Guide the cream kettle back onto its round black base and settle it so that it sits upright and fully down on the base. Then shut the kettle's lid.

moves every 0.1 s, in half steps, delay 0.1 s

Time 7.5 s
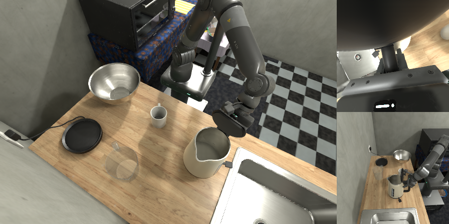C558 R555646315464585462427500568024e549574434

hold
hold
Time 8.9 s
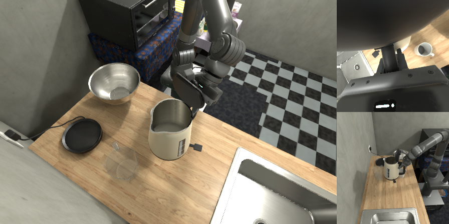C558 R518621326461584463432500573024e537568450

R393476525497506503500
R393478525497506503500
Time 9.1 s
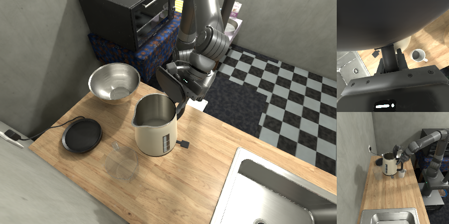C558 R506618328459584464433500574024e535568452

R392482524497506506500
R393486522497506506500
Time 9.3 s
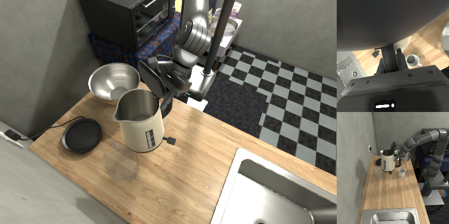C558 R494616330459584464435500576024e533567453

R392490524497506503500
R392494524497506503500
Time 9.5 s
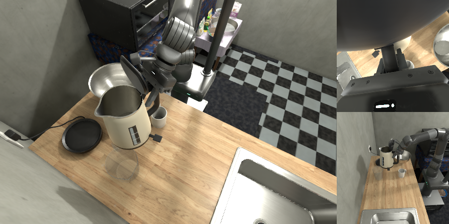C558 R482616332458584465436500577024e531567454

R392498524
R393502522497504503500
